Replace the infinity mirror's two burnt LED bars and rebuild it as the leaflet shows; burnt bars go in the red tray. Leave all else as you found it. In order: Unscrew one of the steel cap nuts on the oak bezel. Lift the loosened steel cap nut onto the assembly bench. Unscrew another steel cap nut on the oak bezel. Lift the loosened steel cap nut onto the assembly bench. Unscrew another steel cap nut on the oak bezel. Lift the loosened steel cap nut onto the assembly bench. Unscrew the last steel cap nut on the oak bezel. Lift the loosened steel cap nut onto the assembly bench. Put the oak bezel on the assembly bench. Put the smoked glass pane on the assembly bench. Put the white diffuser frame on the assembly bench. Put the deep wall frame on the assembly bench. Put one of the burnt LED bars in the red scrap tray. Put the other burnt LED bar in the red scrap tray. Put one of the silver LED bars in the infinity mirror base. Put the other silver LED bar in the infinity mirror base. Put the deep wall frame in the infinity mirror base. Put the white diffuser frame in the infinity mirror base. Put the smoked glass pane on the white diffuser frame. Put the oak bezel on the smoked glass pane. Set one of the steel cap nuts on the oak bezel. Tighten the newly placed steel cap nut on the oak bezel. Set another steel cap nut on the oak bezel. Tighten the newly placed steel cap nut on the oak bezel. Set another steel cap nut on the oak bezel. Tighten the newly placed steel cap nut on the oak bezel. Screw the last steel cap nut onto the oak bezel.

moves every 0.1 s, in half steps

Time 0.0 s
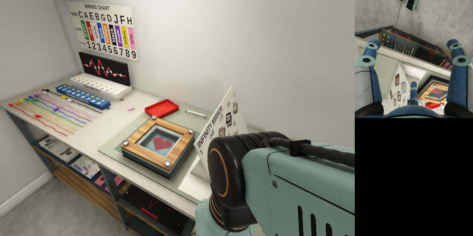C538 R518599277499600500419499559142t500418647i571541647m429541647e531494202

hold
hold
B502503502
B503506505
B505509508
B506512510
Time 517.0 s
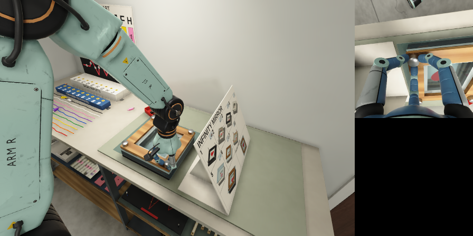C538 R493627348500600500468500595022t500480646i516510646m485510646e451500307

R498500499500610500500
R496500499500610500500
R496500499500610500500
R498500499500612500500
R498500499500608500500
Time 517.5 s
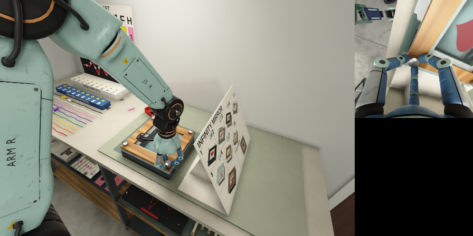C538 R493627348500600500566500575022t500480646i516510646m485511646e451500307

R496498499500608500500
R496500501500610500500m506493497
R498500501500610500500
R498500501501608498500
R498500501501610498500i495498498
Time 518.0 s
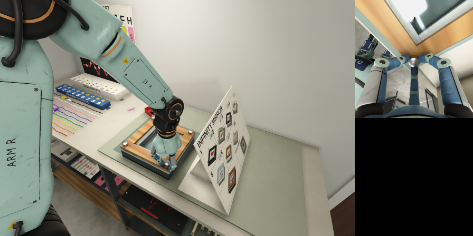C538 R493627348500600500598500482022t500481646i516510646m485511647e451500307

R498498501500610500500
R498500501500610500500
R498500501500610500500m507493496
R498500501501602498500
R498500501501564498500
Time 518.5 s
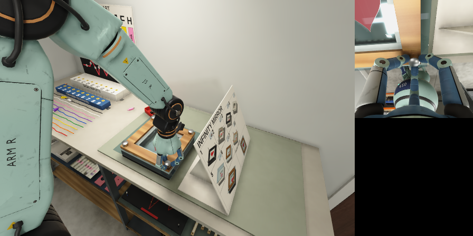C538 R492627348500600500537500407022t500481646i516511646m485511646e451500307

R498498501500522500500i495498498
hold
R499500502t500503499m506492496
Rt500504498i492497497m509491495
R499498502500502500500t500509496i485493493m514487491
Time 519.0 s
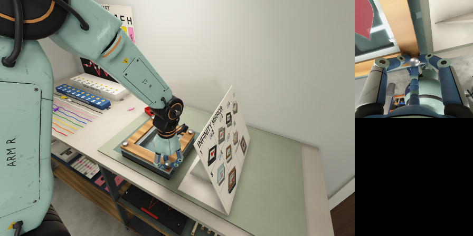C538 R492627348500600500527500404021t500481646i517510646m486510646e451500307

R499498502500510500500t500513493i480490489m518485487
R499500502501530498500
R499498502502550499500m518485488
R499498502502560501500
R499498502500562500500i481491490
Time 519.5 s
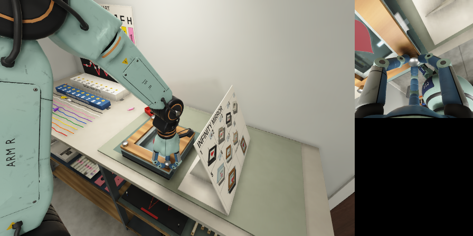C538 R492627347500600500488500401020t500481645i516509646m487510646e451500307

R499498502500540500500
R499498502500514500500
hold
hold
R499498502501498498500t500510496i485495493m513489492
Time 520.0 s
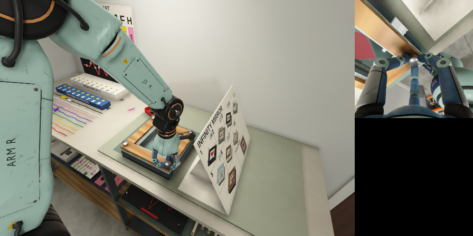C538 R492627348500600500476500403020t500481645i516509646m487510646e451500307

Rt500503499i495498498m505496498
Rt500499500i501500500m499500500
Rt500497500i502501500m497501500
Rt500495500i504502500m496502500
Rt500493501i505503500m491503500
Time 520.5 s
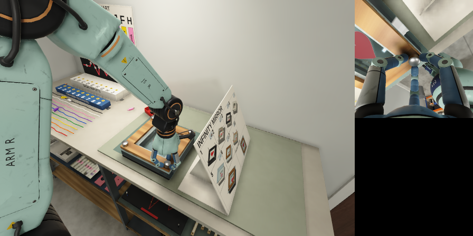C538 R492627348501600500477500403028t500477646i520511646m483512646e451500307

Rt500496501
Rm495501500
Rt500504500i496498500m503497500
Rm503497500
Rt500504500m504497500
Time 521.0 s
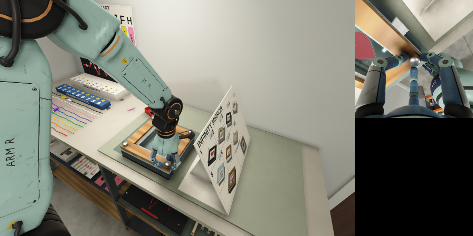C538 R492627348500600500477500403029t500477646i520511647m480512646e451500307

Rt500504500i495498500m504498500
Rt500504500i495498500m504498500
Rt500504500i499500500m504498500
Rt500499500m504498500
Rt500501500i497498499m501499500
R500500500t500506497i489494495m507496496
Rt500512495i483491492m513492492
Rt500512495i484491492m514492492
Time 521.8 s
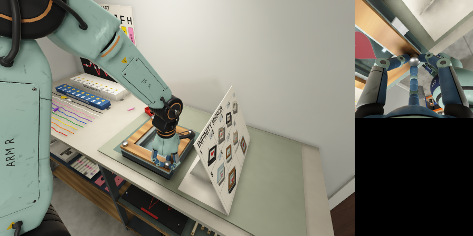C538 R492627348500600500477500403021t500481646i517510647m485509646e451500307

R500500500500504500500
R500500500500514500500t500511495i484491491
R500500500500526500500i483490491m514492492
R500500500500536500500t500512495m514491492
R500500500500542500500t500513494i480491489m515489491
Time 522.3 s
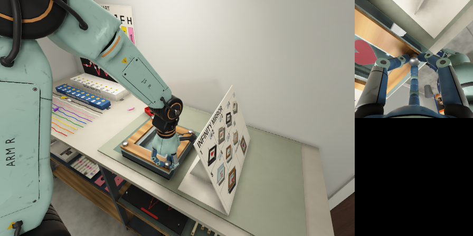C538 R492627348500600500460500408020t500482646i518508647m487510646e451500307

R500500500500536500500t500515493i477491488m516487490
R500498500500520500500i476492487m516486489
Rt500515492i476493487m515486489
hold
Rm514485489
hold
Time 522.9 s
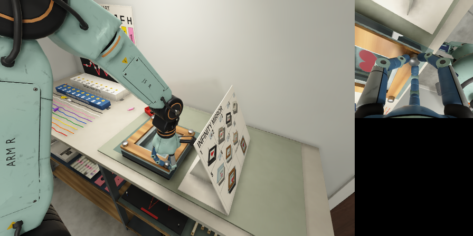C538 R492627348500600500445500416020t500482646i518507646m487510645e451500307

Ri475494488m514484490
hold
hold
R500496500500500500500t500509496i486496494m508491495
R500496500500498500500t500501500i499499500m501499500
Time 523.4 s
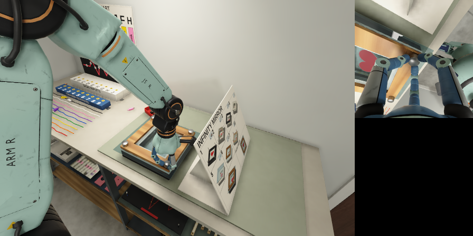C538 R492627348500600500446500416020t500482646i517508647m487510646e451500307

Rt500498500i502500500m499501500
Rt500496499i504501499m497502499
Rt500495499i504503499m494502499
Rt500495500i503504499m493502500
Rt500497501m495501501
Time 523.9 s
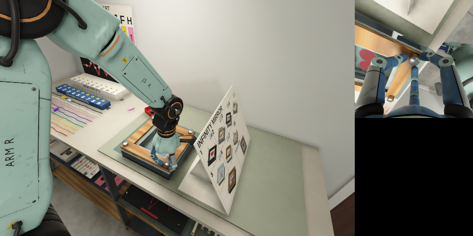C538 R492626348500600500446500416032t500476646i522511646m481513646e451500307

Rt500499501i500502500m497500501
R500502500
hold
R500502500
hold
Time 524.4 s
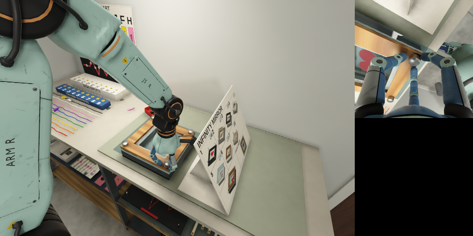C538 R492627348500600500446500416035t500474647i522513646m478513647e451500307

hold
hold
R500482500t500493500i506504500m493504500
R498462501
R484448506500490500500t500494500
R467442513500480500500
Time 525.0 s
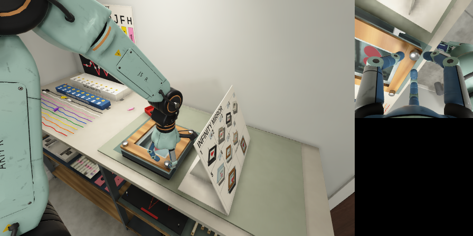C538 R491620348500600500449500414048t500468647i527516646m472516647e447498303

R451440519500470500500
R437440523500466500500
R432440524499466502500
R432440524499466502500
R435440523499468502500
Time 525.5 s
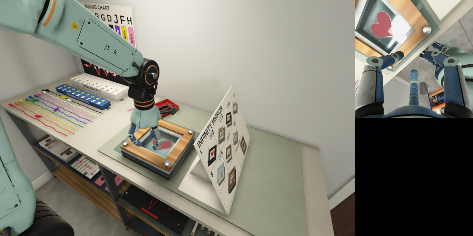C538 R475603354501600500477501403050t500467647i528517646m471517647e436494292

R442446520499472502500
R453456517499478502500
R467470511499488502500
R484486506499494502500
hold
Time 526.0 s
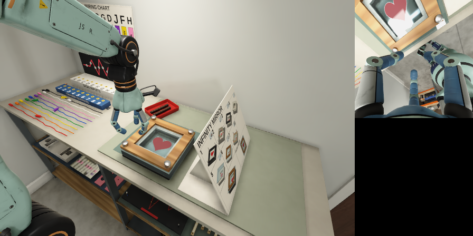C538 R463593357500600500494500400050t500467647i528517646m471517647e433493286

hold
hold
hold
hold
hold
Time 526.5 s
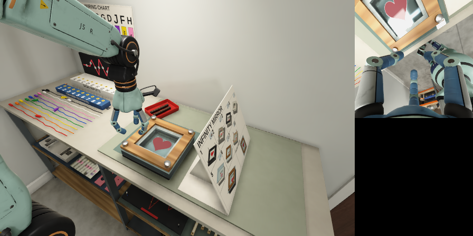C538 R464593358500600500494500400050t500467647i528517646m471517647e433493286

hold
hold
hold
hold
hold
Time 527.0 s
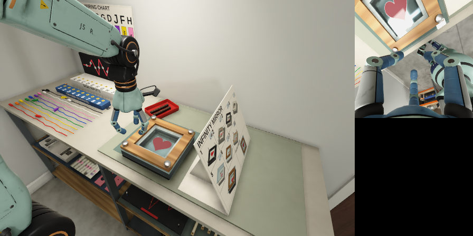C538 R464593358500600500494500400050t500467647i528517646m471517647e433493286

done
